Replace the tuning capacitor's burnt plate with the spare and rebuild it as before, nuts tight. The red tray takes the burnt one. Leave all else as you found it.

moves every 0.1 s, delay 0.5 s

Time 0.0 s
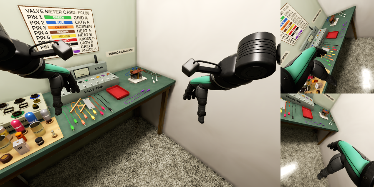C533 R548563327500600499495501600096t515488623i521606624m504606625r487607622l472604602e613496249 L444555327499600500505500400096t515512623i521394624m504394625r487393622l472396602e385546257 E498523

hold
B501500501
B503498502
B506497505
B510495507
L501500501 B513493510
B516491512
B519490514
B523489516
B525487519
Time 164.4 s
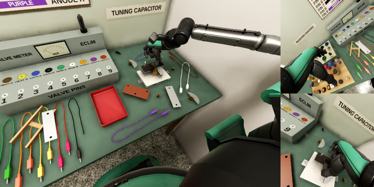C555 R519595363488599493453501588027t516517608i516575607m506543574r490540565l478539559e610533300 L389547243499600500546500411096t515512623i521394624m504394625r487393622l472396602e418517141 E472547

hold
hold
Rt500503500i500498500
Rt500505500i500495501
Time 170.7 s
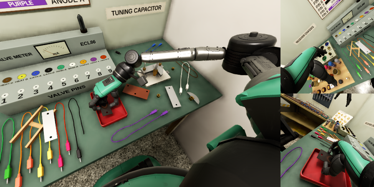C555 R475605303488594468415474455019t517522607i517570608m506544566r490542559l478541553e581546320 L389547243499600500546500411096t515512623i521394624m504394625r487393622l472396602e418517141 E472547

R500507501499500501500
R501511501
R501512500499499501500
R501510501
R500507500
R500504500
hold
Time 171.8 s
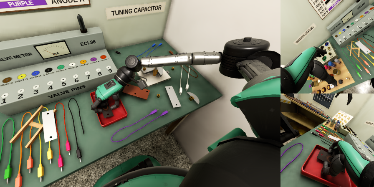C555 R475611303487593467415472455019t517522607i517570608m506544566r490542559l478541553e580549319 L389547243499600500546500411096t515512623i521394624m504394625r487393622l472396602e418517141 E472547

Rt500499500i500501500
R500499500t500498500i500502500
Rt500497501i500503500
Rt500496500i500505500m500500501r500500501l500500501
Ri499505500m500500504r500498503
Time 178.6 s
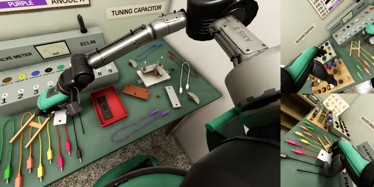C555 R442599293490599494403489476019t517523606i517570608m506544566r490541559l478540554e546523326 L389547243499600500546500411096t515512623i521394624m504394625r487393622l472396602e418517141 E472547

R539492534498519498500e541500487
R539492534498519498500e539500485
R539492534498518498500e538500483
R539493534498518498500
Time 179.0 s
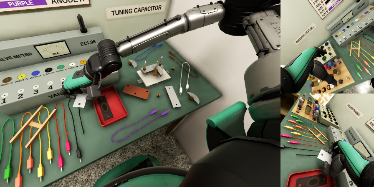C555 R458594307490599495400491503019t517523606i517570608m506544566r490541559l478540554e566519325 L389547243499600500546500411096t515512623i521394624m504394625r487393622l472396602e418517141 E472547

R539493534498519499500
R540495533498519499500
R539495534498519499500
R539496534498519499500
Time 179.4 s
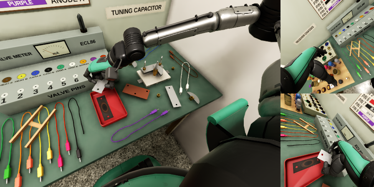C555 R473590321491599495405493530019t517523606i517570608m506544566r490541559l478540554e583519319 L389547243499600500546500411096t515512623i521394624m504394625r487393622l472396602e418517141 E472547

R539497534498519499500
R539497534498519499500
R538499533498518499500
R537501532498518499500
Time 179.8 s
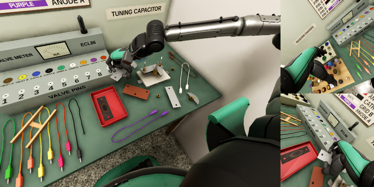C555 R489588335491599494416495553019t517523606i517570608m506544566r490541559l478540554e597523312 L389548243499600500546500411096t515512623i521394624m504394625r487393622l472396602e418517141 E472547

R532504528499515500500
R525505522499512500500
R517505515500508500500
R509506508500505499500
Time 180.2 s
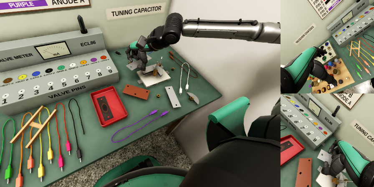C555 R504587349490599494433498574019t517523606i517570608m506544566r490541559l478540554e606526305 L389548243499600500546500411096t515512623i521394624m504394625r487393622l472396602e418517141 E472547

R504505503
R501503501
hold
hold
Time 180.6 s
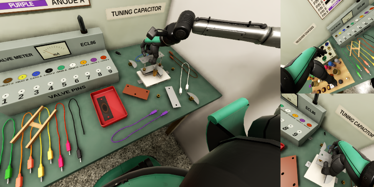C555 R517588360488599493450500587019t517523606i517570608m506544566r490541559l478540554e609529300 L389548243499600500546500411096t515512623i521394624m504394625r487393622l472396602e418517141 E472547

hold
R500500500501500501500
R499500500501499502500
R500501499501499503500
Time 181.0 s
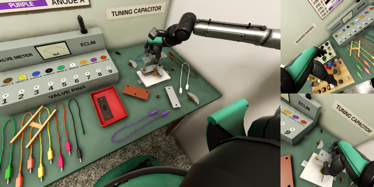C555 R520590363489599494454500589019t517523606i517570608m506544566r490541559l478540554e610529300 L389548243499600500546500411096t515512623i521394624m504394625r487393622l472396602e418517141 E472547

R500501499502499503500
R500502499
R500501500501499502500
hold
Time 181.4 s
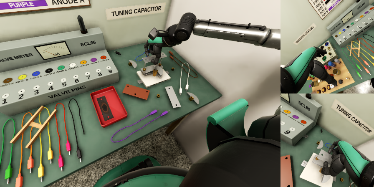C555 R520590363489599494454500589019t517523606i517570608m506544566r490541559l478540554e610529300 L389548243499600500546500411096t515512623i521394624m504394625r487393622l472396602e418517141 E472547

hold
R500500500
hold
hold
